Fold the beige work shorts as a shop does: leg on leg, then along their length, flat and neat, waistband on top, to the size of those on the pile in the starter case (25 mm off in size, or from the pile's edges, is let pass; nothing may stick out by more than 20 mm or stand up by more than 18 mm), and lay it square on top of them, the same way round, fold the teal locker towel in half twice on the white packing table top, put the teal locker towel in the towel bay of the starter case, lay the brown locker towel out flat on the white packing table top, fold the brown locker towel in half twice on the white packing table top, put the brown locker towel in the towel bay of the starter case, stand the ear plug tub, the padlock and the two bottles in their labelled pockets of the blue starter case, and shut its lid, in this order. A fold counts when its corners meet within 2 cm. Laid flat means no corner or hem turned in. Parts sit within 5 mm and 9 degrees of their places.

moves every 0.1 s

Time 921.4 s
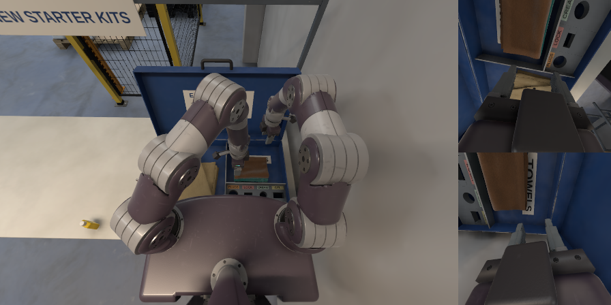C562 R544688370500600500478500598044e545576327 L507694335500600500500500400073e494570318 E500562

hold
B499502500
B498506500
L498499498 B495513500
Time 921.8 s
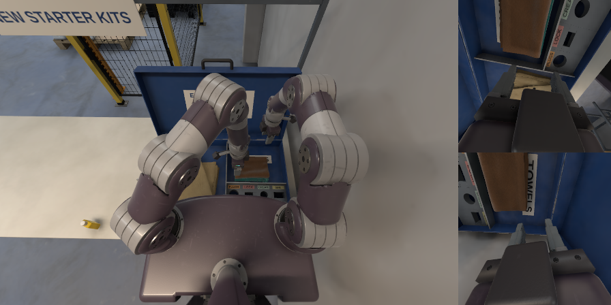C562 R544688370500600500478500598044e544576327 L506694334500600500500500400073e493570318 E500562

R497498498 B492521500
B490528499
B487534499
B485540499
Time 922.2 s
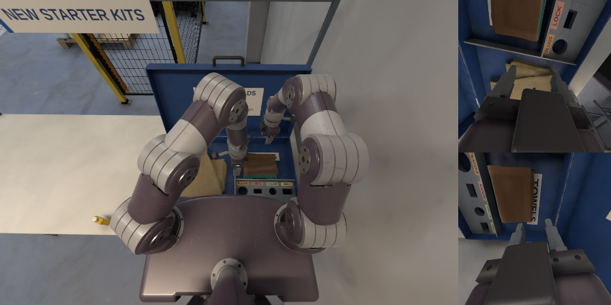C562 R544688370500600500478500598044e546575327 L506694334500600500500500400073e495569318 E500562

B483545499
B481550499
B479554499
B478558499
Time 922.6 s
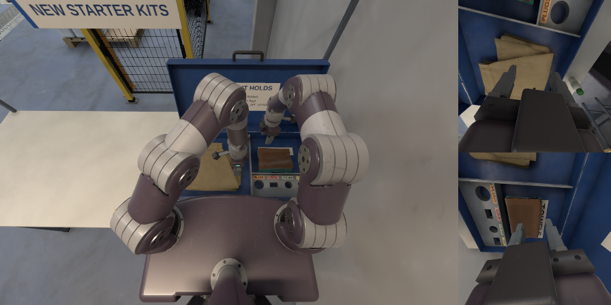C562 R544688370500600500478500598044e547575328 L506694334500600500500500400073e496570319 E500562

B477562499
B476564499
B475565499
B475567499
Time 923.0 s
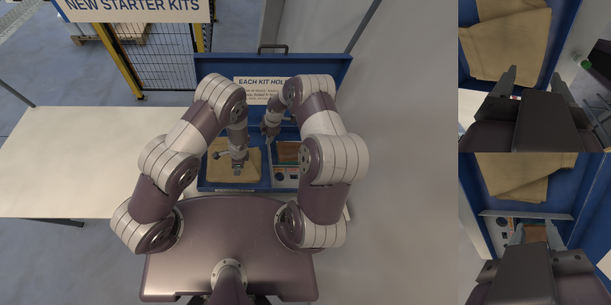C562 R544688370500600500478500598044e548576328 L507694334500600500500500400073e497570319 E500562

B475567499
B475566499
B475564499
B477562499
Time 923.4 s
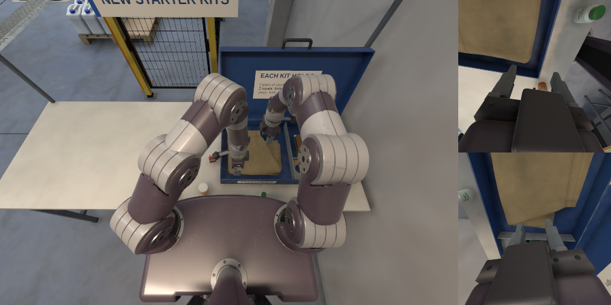C562 R545688370500600500478500598044e549576328 L507694335500600500500500400073e498570319 E500562

B478558499
B479555499
B481551499
B483546499
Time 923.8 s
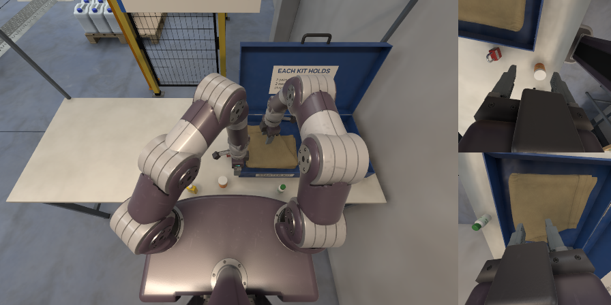C562 R545688371500600500478500598044e548576328 L507694335500600500500500400073e497570319 E500562

B485540499
B487534499
B489528499
B492521500
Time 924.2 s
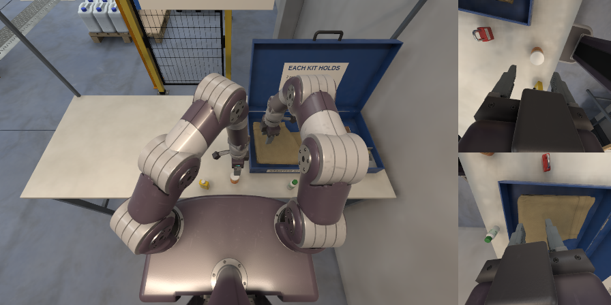C562 R545688371500600500478500598044e547576328 L507694335500600500500500400073e496570319 E500562

B495514500
B497507500
hold
hold
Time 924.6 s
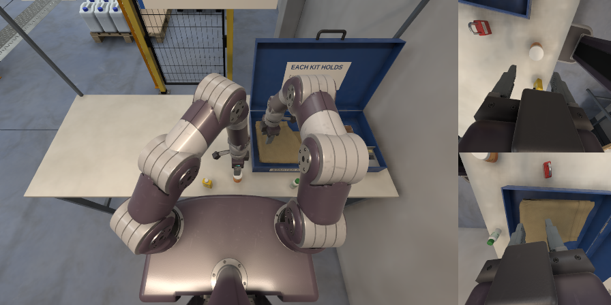C562 R545688370500600500478500598044e545576327 L507694335500600500500500400073e494570318 E500562

hold
hold
hold
hold
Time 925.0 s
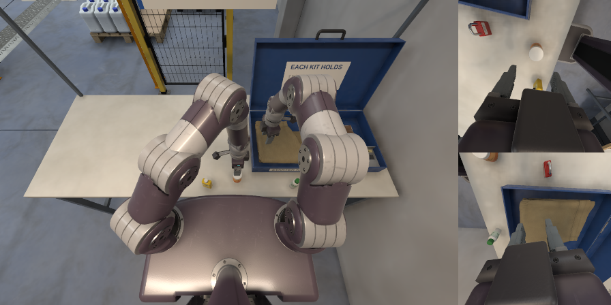C562 R544688370500600500478500598044e545576327 L507694334500600500500500400073e494570318 E500562

hold
hold
L501505499500500500497
L503511498
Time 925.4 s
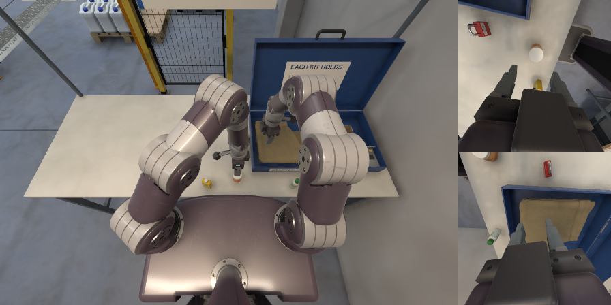C562 R544688370500600500478500598044e545576327 L507696334500600500500500400070e494571318 E500562

L504516497
L505518498
L504521498500501500500
L504522498
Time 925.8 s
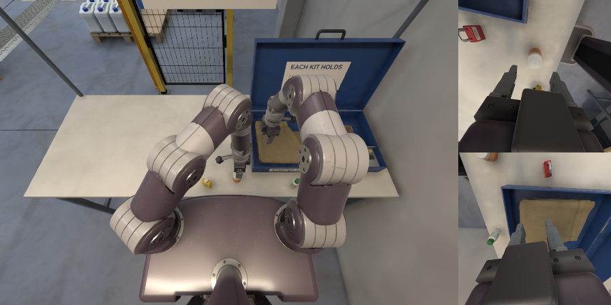C562 R544688370500600500478500598044e545576327 L510705334499600499499499400070e498578320 E500562

L502524498501501499497
L501525499
L500524499
L499523499500500500500
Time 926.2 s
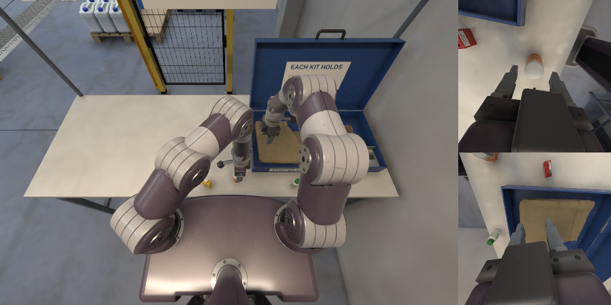C562 R544688370500600500478500598044e545576327 L510716334500600500499500400067e500589321 E500562

L499521499
L499519499
L499517499
L499513499
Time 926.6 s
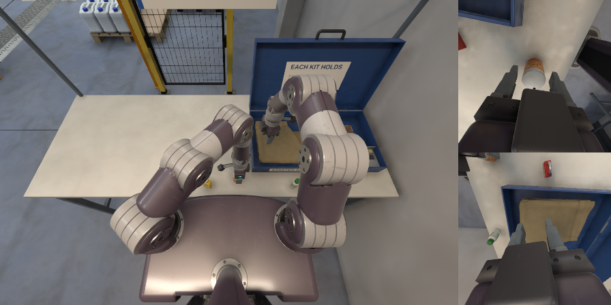C562 R544688370500600500478500598044e545576327 L510725334500600500499500400067e501598323 E500562

L499507499
hold
hold
hold
L500499499500500500495
